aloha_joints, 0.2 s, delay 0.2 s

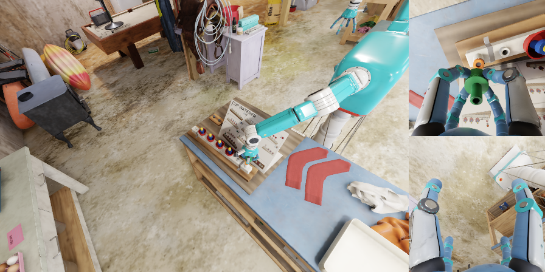R joints -5 127 23 118 131 -84 -54, 310 -374 1235, 1 1 -100, 1 100 1, 126, tips 0 -73 123, 72 0 123, 0 72 123, -72 0 123. L joints 37 111 -88 68 136 -57 161, 196 786 999, 1 0 -100, 87 49 1, 31, tips 0 22 123, 22 0 123, 0 -23 123, -22 0 123. Torso joints 540. Base. Camera -77 1215 1849, 53 -34 -78, -67 -73 -14
[0.641, 1.943, -1.530, 1.182, 2.367, -0.993, 2.810, 0.24, 0.000, 0.022, 0.123, 0.022, 0.000, 0.123, 0.000, -0.023, 0.123, -0.022, 0.000, 0.123, -0.084, 2.222, 0.408, 2.068, 2.278, -1.471, -0.947, 1.00, 0.000, -0.073, 0.123, 0.072, 0.000, 0.123, 0.000, 0.072, 0.123, -0.072, 0.000, 0.123, 0.540, 0.000, 0.000, 0.000]

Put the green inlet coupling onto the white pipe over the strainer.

[0.609, 1.853, -1.547, 1.105, 2.401, -0.954, 2.781, 0.11, 0.000, 0.010, 0.117, 0.004, 0.000, 0.115, 0.000, -0.004, 0.113, -0.004, 0.000, 0.114, -0.082, 2.221, 0.408, 2.069, 2.277, -1.471, -0.947, 1.00, 0.000, -0.073, 0.123, 0.072, 0.000, 0.123, 0.000, 0.072, 0.123, -0.072, 0.000, 0.123, 0.540, 0.000, 0.000, 0.001]
